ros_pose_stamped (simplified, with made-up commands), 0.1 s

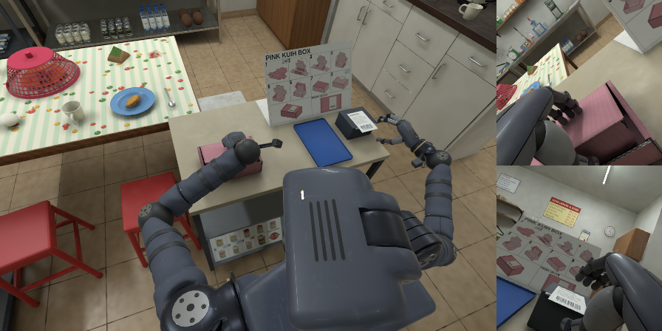R 488 -577 885, 75 33 -58, 62 -1 79, 57, tips 15 11 124, 21 83 126, 4 83 125, -12 84 122, -28 85 109. L 567 -20 877, 19 -1 -98, -98 4 -19, 66, tips 14 -6 125, 21 -86 125, 4 -89 125, -12 -83 122, -28 -83 109. Base. Camera 2 169 1596, 56 -22 -80, -34 -94 3
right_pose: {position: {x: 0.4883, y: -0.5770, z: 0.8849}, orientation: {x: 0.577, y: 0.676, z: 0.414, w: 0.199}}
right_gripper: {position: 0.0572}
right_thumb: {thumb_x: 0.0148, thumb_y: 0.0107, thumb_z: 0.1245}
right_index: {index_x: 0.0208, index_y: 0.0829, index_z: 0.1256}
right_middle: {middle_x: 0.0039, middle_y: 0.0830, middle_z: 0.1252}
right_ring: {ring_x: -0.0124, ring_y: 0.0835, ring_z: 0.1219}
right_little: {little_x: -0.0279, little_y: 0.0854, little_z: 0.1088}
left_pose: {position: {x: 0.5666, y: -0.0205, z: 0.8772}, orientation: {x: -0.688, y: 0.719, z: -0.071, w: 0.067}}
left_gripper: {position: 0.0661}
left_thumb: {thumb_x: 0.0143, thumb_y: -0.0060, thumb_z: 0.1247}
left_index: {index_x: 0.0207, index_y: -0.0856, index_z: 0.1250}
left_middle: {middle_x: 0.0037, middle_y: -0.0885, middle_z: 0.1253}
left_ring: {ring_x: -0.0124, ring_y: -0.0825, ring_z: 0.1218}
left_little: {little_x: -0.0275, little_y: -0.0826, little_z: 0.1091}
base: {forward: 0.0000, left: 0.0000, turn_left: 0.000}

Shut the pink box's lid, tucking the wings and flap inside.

right_pose: {position: {x: 0.4896, y: -0.5742, z: 0.8710}, orientation: {x: 0.567, y: 0.670, z: 0.428, w: 0.215}}
right_gripper: {position: 0.0576}
right_thumb: {thumb_x: 0.0147, thumb_y: 0.0102, thumb_z: 0.1242}
right_index: {index_x: 0.0208, index_y: 0.0831, index_z: 0.1256}
right_middle: {middle_x: 0.0040, middle_y: 0.0834, middle_z: 0.1257}
right_ring: {ring_x: -0.0124, ring_y: 0.0837, ring_z: 0.1219}
right_little: {little_x: -0.0274, little_y: 0.0846, little_z: 0.1091}
left_pose: {position: {x: 0.5587, y: -0.0203, z: 0.8711}, orientation: {x: -0.686, y: 0.724, z: -0.055, w: 0.051}}
left_gripper: {position: 0.0511}
left_thumb: {thumb_x: 0.0143, thumb_y: -0.0109, thumb_z: 0.1248}
left_index: {index_x: 0.0207, index_y: -0.0825, index_z: 0.1251}
left_middle: {middle_x: 0.0038, middle_y: -0.0831, middle_z: 0.1251}
left_ring: {ring_x: -0.0123, ring_y: -0.0813, ring_z: 0.1217}
left_little: {little_x: -0.0276, little_y: -0.0826, little_z: 0.1091}
base: {forward: -0.0001, left: 0.0000, turn_left: 0.000}
